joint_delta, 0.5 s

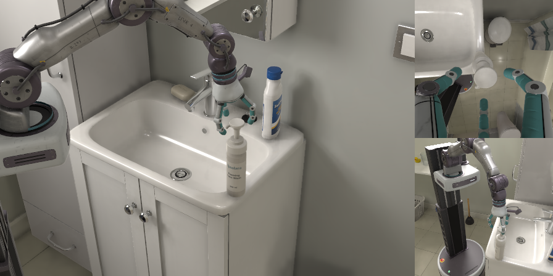R joints 2 55 76 40 84, 551 -16 1132, 16 -1 -99, 7 -100 2, 73, tips 0 -46 123, 37 21 123, -37 21 123. Torso joints 881. Camera 138 -1164 1920, 24 79 -57, 95 -30 -2

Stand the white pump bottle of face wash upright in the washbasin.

R500631317621468511t500497500i506503500m494503500
